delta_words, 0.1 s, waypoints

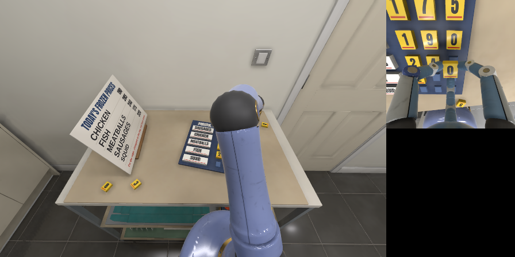R 228 616 487, -1 100 -1, 73 0 -68, 31, tips 0 -25 145, 21 11 145, -20 11 145. Base. Camera 681, 0 71 70, 100 0 0

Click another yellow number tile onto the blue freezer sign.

R right 8 down 8 away 2 tipaway 0 close 15t500506498i492494496m507496497 B500500500
